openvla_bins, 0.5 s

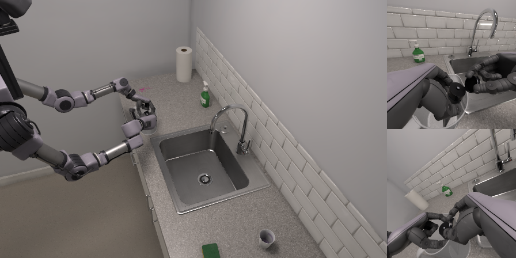R -253 -78 1601, -28 -30 91, 96 -3 29, 9, tips 15 30 125, 22 63 126, 5 44 74, -11 40 66, -27 38 59. L -263 -75 1666, 20 97 13, -93 23 -29, 35, tips 15 -21 124, 22 -69 126, 5 -71 125, -12 -43 56, -28 -41 51. Base. Camera 1221, 3 -73 -68

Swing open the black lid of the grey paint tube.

129 142 127 128 128 128 22 128 128 128 128 128 128 128 128 128 128 128 128 128 128 128 128 128 128 128 128 128 53 128 128 128 128 128 128 128 128 128 128 128 128 128 128 128 128 128 128
